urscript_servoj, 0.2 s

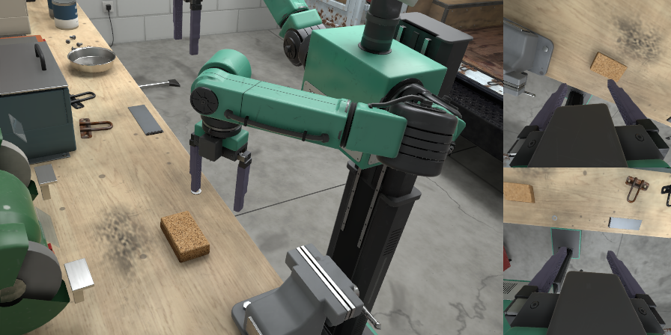R joints -7 126 29 94 -52 104 -159, 360 -263 297, 0 0 -100, 0 -100 0, 80. L joints 117 36 -108 85 -69 91 -104, 448 98 162, 0 0 -100, 51 -86 -1, 80. Torso joints 767. Camera 761 672 696, -45 -68 -58, -87 48 10
servoj([-0.1297, 2.1981, 0.5134, 1.6424, -0.9040, 1.8117, -2.7774]) # right
rq_move(0) # right
servoj([2.0338, 0.6291, -1.8788, 1.4803, -1.2027, 1.5860, -1.8134]) # left
rq_move(0) # left
set_torso([0.767])

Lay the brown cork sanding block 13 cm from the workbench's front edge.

servoj([-0.1293, 2.1978, 0.5134, 1.6414, -0.9035, 1.8128, -2.7780]) # right
servoj([2.0160, 0.5502, -1.9255, 1.4333, -1.1878, 1.5173, -1.5590]) # left
